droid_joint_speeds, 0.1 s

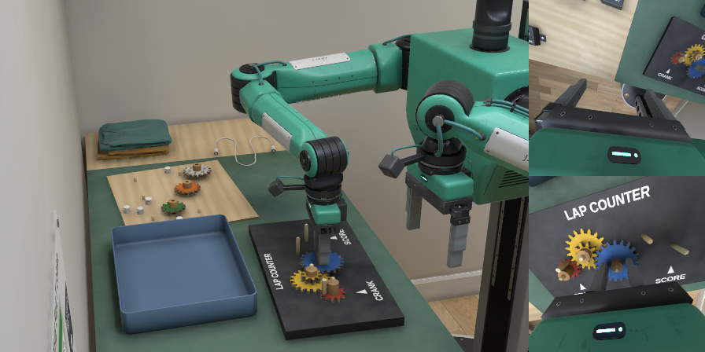R joints 87 7 -94 103 -95 87 -72, 456 90 855, 0 0 -100, -21 -98 0, 34. L joints 116 81 -92 121 106 -108 42, 420 426 1058, 0 0 -100, 0 -100 0, 110. Torso joints 552. Base. Camera 982 1292 1630, -29 -86 -42, -95 33 -1

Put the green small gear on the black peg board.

[0.20, 0.14, 0.20, 0.05, 0.25, 0.16, -0.10, 0.69, 0.00, 0.00, 0.00, 0.00, 0.00, 0.00, 0.01, 0.00, 0.000, 0.000, 0.000, 0.00]
